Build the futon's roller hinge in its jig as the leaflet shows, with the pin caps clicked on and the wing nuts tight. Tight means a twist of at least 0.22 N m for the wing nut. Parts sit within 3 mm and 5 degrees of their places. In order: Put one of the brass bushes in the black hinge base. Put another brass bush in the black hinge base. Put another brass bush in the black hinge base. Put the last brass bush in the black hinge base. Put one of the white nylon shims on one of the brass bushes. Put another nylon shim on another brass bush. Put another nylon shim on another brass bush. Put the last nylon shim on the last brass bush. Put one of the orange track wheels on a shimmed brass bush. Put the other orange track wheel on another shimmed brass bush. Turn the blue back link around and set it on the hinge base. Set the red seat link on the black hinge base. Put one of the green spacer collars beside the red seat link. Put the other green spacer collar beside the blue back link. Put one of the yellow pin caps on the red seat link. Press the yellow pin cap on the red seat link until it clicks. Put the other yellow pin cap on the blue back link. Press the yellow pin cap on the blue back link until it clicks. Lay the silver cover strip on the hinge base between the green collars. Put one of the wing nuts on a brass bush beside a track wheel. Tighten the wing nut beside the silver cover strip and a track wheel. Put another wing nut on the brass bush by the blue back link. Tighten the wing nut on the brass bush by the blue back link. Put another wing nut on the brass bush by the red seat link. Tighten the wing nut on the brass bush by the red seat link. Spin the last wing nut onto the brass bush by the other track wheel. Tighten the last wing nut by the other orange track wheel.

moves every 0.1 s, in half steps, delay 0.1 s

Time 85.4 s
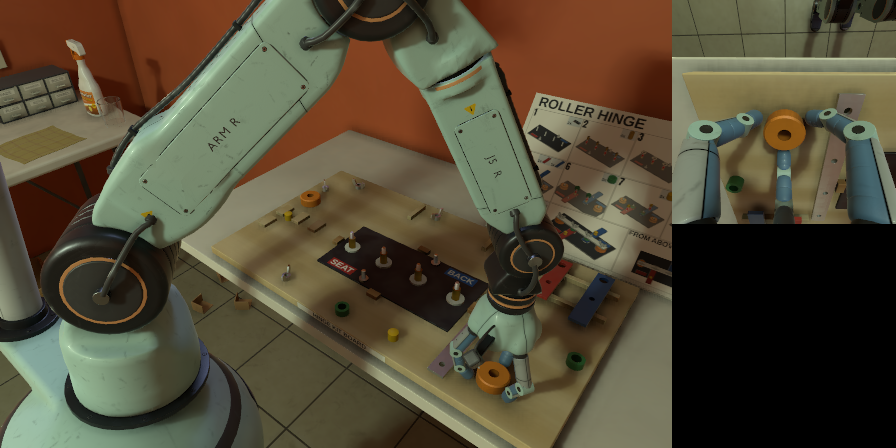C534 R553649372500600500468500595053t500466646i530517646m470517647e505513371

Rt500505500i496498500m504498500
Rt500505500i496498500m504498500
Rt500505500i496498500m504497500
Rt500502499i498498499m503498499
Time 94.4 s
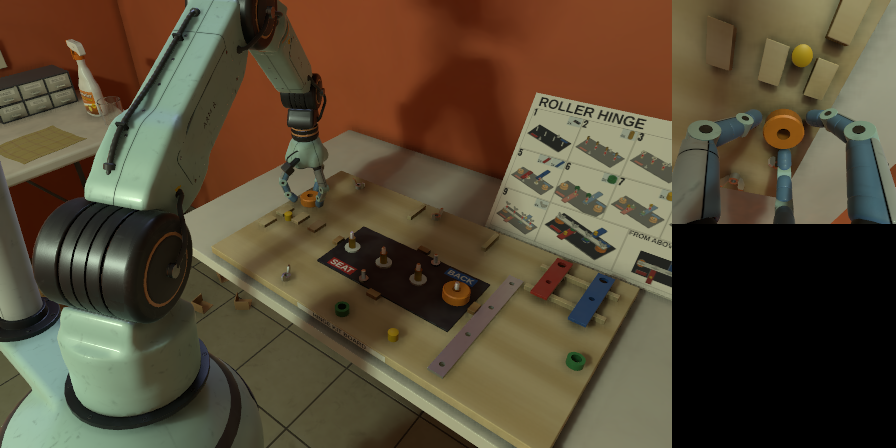C534 R477649500500600500440500580057t500463647i531518646m469519647e463532433

hold
R500500500
Rt500505500i496497500m504497500
hold
Rt500505500m504497500
Rt500505500i496498500m505497500
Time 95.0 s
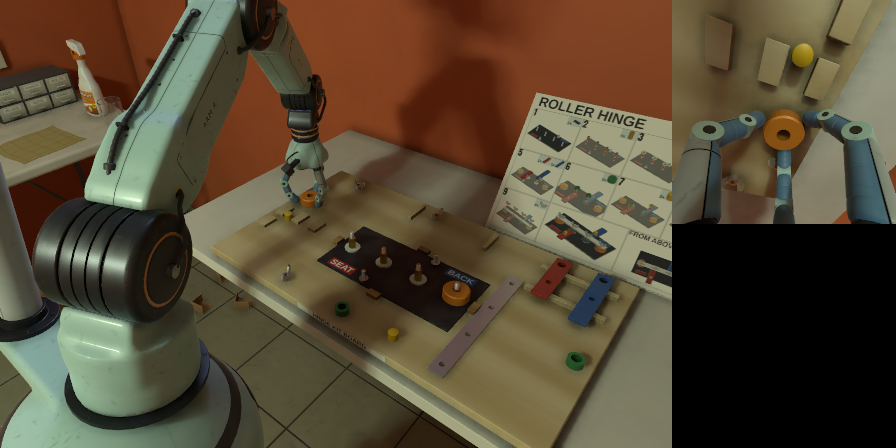C534 R477649500500600500440500580049t500468647i528516646m472516647e463532434

Rt500505500i496498500m505497500
Rt500505500i496498500
Rt500502499i497498499m503498499
Rt500507497i491495496m510494496
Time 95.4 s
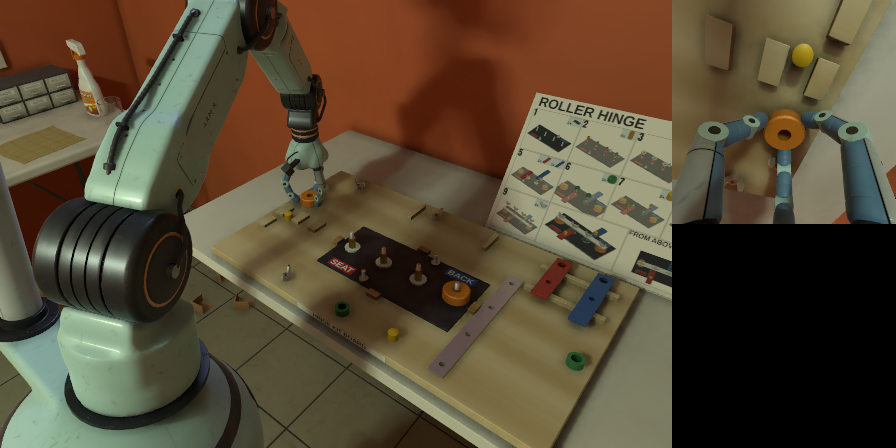C534 R477649500500600500440500580044t500471647i526515647m474515647e463532434

Rt500512495i485491493m516490492
Rt500514495i484491493m517490492
hold
hold
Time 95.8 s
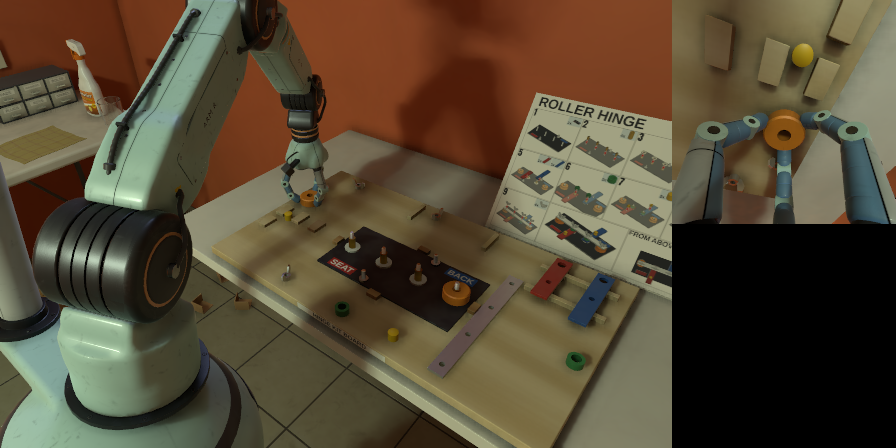C534 R477649500500600500440500580041t500471646i525514646m476514646e463532434

R500482500
R502462498
R504438491
R511428478
